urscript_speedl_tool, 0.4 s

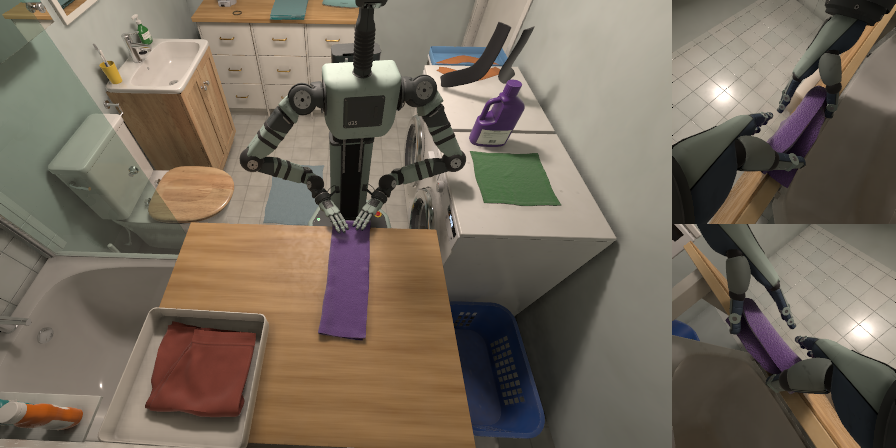R 10 1015 710, 27 80 -54, 36 -61 -71, 74, tips 18 33 104, 21 116 87, 4 124 91, -14 117 86. L 100 1008 716, -31 79 -53, 41 61 68, 79, tips 17 -28 107, 21 -116 87, 3 -124 91, -14 -118 86. Base. Camera 1821, 0 81 58, 100 0 0

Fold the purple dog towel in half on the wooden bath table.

speedl(in_tool([0.005, 0.004, -0.017, 0.00, 0.00, 0.00]), a=5) # right
rq_move(23) # right
set_thumb([0.000, 0.000, 0.000]) # right
set_index([0.000, 0.000, 0.000]) # right
set_middle([0.000, 0.000, 0.000]) # right
set_ring([0.000, 0.000, 0.000]) # right
speedl(in_tool([0.006, -0.004, -0.017, 0.00, 0.00, 0.00]), a=5) # left
rq_move(3) # left
set_thumb([0.000, 0.000, 0.000]) # left
set_index([0.000, 0.000, 0.000]) # left
set_middle([0.000, 0.000, 0.000]) # left
set_ring([0.000, 0.000, 0.000]) # left
set_base([0.000, 0.000, 0.000])
